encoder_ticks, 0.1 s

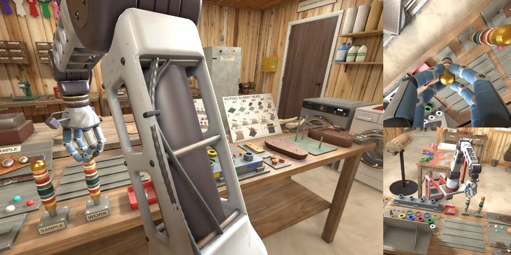R joints 15 16 91 0 74 -34, 818 -134 212, 0 1 -100, 94 33 0, 5, tips 19 -11 145, 18 11 145, -18 11 145, -18 -11 146. Torso joints 313. Base. Camera 291 112 468, 51 -80 -33, -84 -54 0
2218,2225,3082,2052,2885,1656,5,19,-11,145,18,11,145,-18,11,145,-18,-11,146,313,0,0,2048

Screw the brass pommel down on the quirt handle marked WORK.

2218,2224,3082,2052,2884,1992,0,18,-4,142,18,-3,139,-18,-2,140,-18,2,140,313,0,0,2048
